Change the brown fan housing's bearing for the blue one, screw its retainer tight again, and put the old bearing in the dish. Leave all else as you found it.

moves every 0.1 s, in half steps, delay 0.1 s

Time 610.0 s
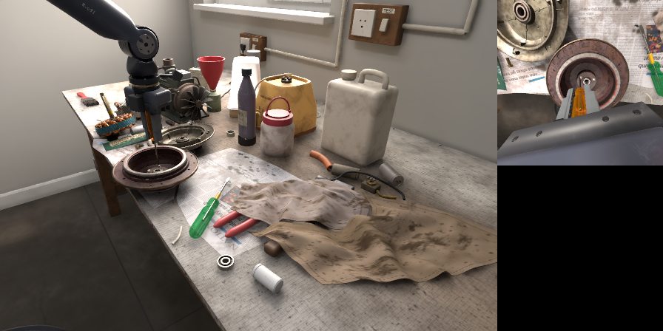C529 R441587440500600500589500455019e396468401

R497498496500384500500
R497498496500382500500
R497498496500382500500
R497498496500382500500
R499500497500380500500
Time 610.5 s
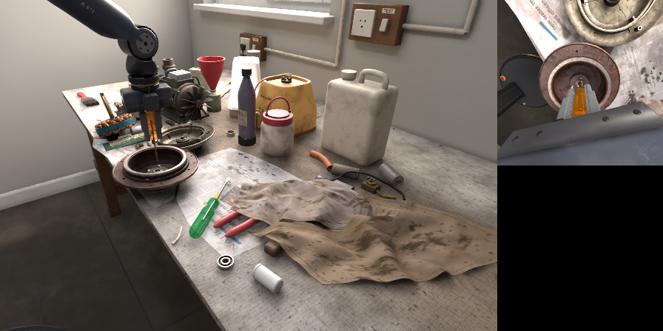C529 R441587440500600500574500567019e396468401

R499500497500382500500
R500498496502382501500
R500498496502382501500
R500498496501382498500
R499498497501382498500
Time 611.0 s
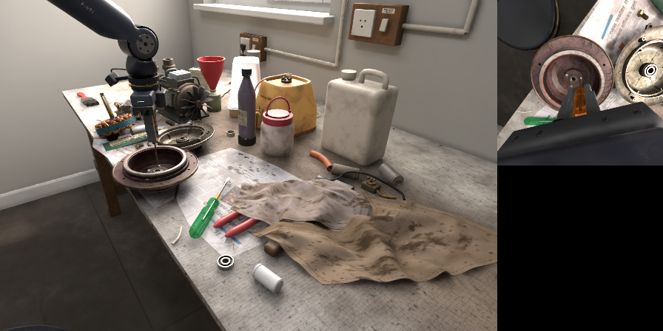C529 R441587440499600500482499598019e396468400

R499498497500382500500
R501498498500382500500
R501498498500382500500
R501498498501382498500
R501500498501382498500
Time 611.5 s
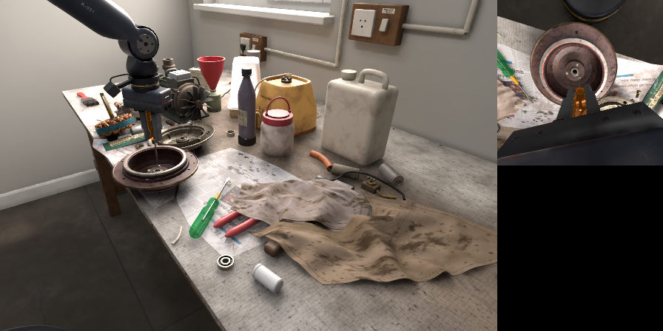C529 R441587439499600500401499516019e396468400

R501498498500384500500
R501498498500382500500
R500498500501382498500
R500498500501384498500
R500498500500382500500
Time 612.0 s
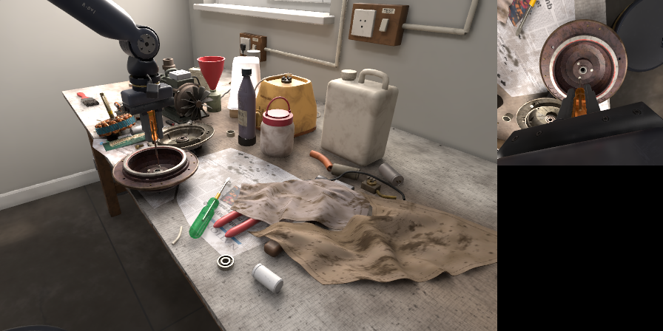C529 R441587440500600500434500425019e396468401

R498498499500382500500
R498498499501382498500
R498498499501390498500
R498504499500432500500
R498510499500484500500
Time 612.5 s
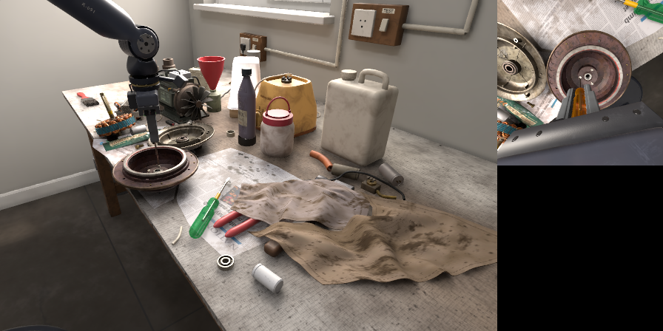C529 R441587440500600500537500407019e396468401

R499506497502546501500
R499506497502594501500
R499506497500616500500
R499506497500620500500
R500506496500620500500
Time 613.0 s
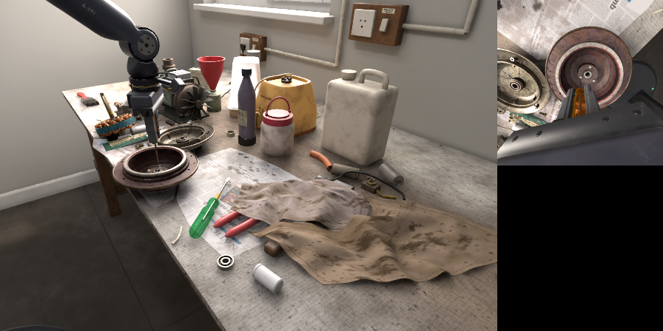C529 R441588440500600500490500401019e396469401

R500506496499622502500
R498506495499622502500
R497506496500622500500
R495506496500620500500
R495506496499620502500
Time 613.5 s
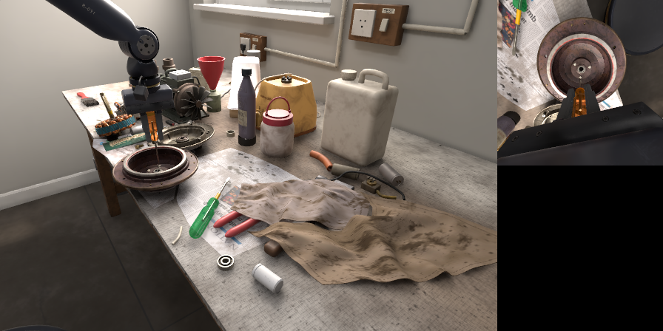C529 R441588440500600501406501466019e396468401

R495506496499620502500
R495506496499622502500
R495506496501620503500
R495506497501620503500
R495506497501620503500
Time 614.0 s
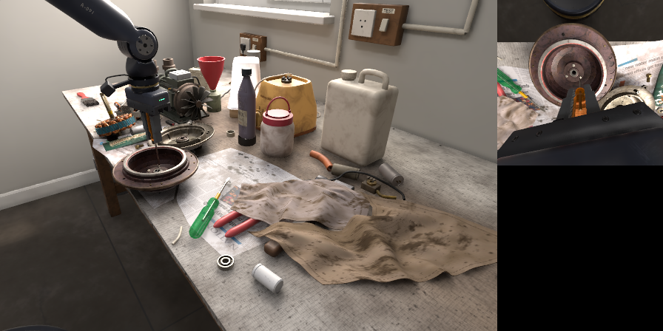C529 R441588440501600501429500570019e396468401

R495506497501620503500
R496506500501620503500
R496506500500620504500
R496506500501620503500
R496506500501622503500
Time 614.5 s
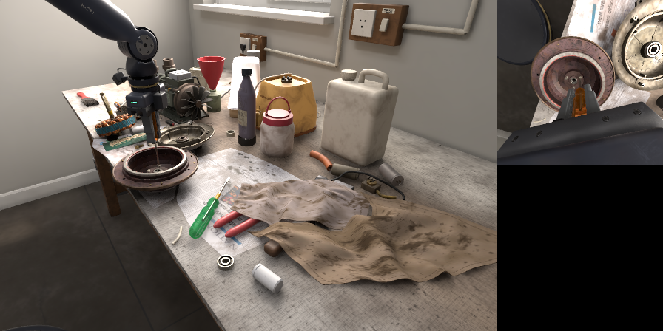C529 R441588440501600500531500595019e396468401

R496506500501622503500
R498506499502620501500
R498506499502620501500
R498506499501620503500
R498506499501622503500
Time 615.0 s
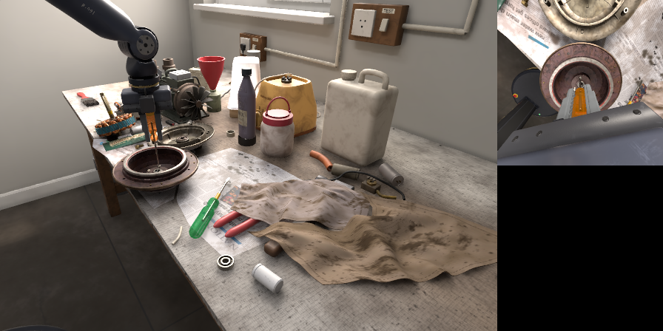C529 R441588440500600500600500502019e396469401

R498506499502614501500
R498506499502572501500
hold
hold
hold
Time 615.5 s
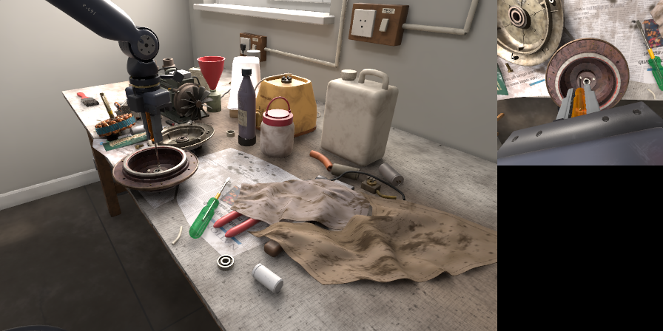C529 R442588440500600500581500441019e396469401

R496500498
R496496498502494501500
R498494499500452500500
R499494497500406500500
R496498498500386500500
R497498496500384500500
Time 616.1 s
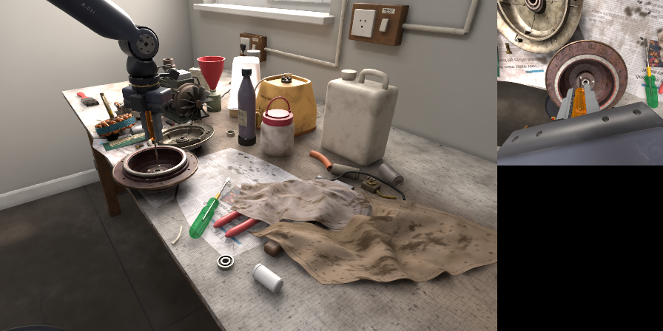C529 R441587440500600500599500485019e396468401

R497498496500384500500
R499498497500382500500
R499498497500382500500
R497498496500380500500
R497498496502382501500
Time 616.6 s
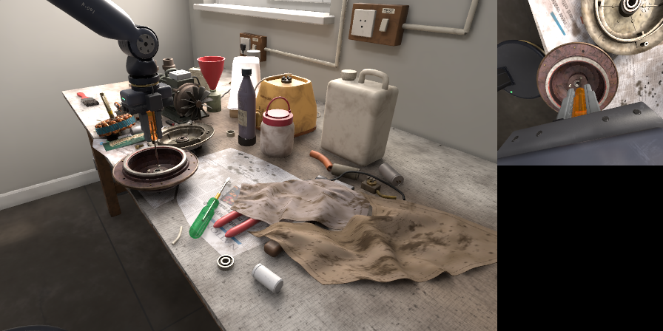C529 R441587440500600500566500575019e396468401

R499500497502382501500
R500500496501382498500
R500498496501380498500
R499496497500382500500
R501498498500382500500
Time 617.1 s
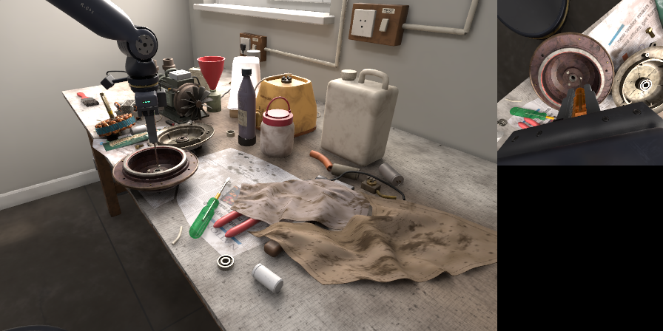C529 R441587440500600500461500592019e396468401

R501500498500382500500
R502498496501382498500
R501498498501382498500
R501498498500382500500
R500498500500382500500
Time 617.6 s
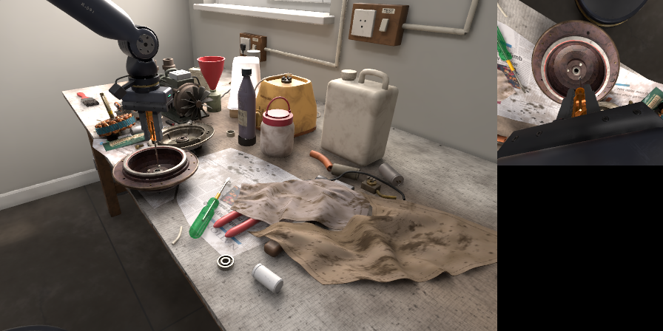C529 R441587439500600500400500505019e396468400

R500498500501382498500
R500498500501382498500
R498498499500380500500
R498498499500382500500
R498498499500382500500
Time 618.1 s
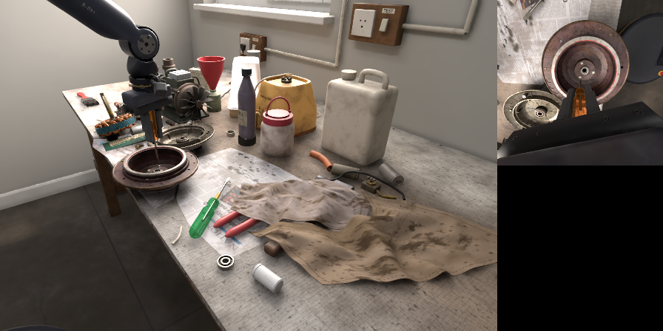C529 R441587440500600500463500407019e396468401

R500498500501382498500
R498500499501390498500
R498504499500432500500
R499508497502486501500
R499506497502546501500
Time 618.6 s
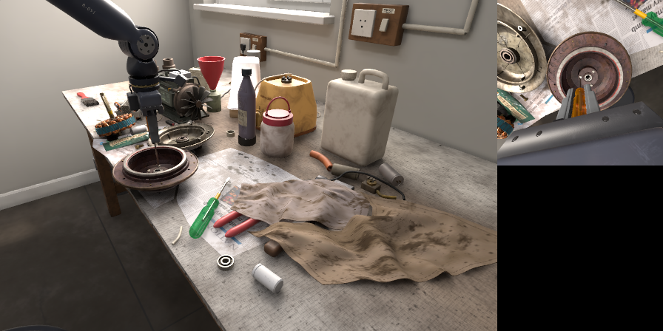C529 R441588440500600500546500411019e397469401

R499506497500594500500
R499506497500616500500
R500506496500622500500
R500506496499622502500
R498506495499620502500
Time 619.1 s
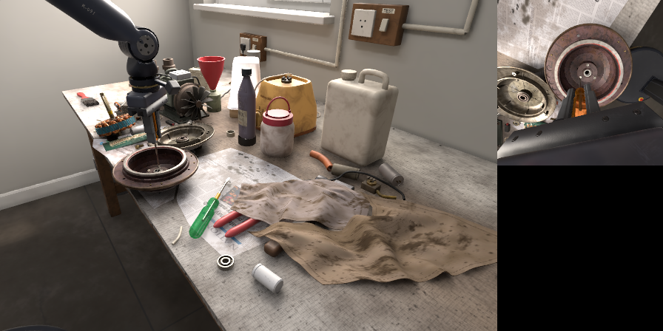C529 R441588440500600501468501405019e396469401

R496506494499622502500
R496506494499622502500
R496506494499622502500
R495506496499620502500
R494506495498620504500
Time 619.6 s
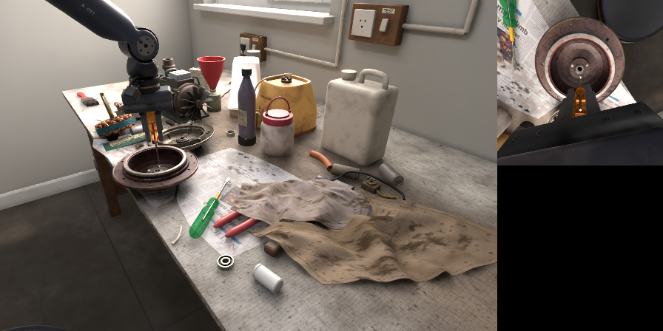C529 R442588440501600501400501499019e396468401

R493506497500620504500
R493506497501622503500
R495506497499622502500
R495506497500620504500
R495506497501620503500
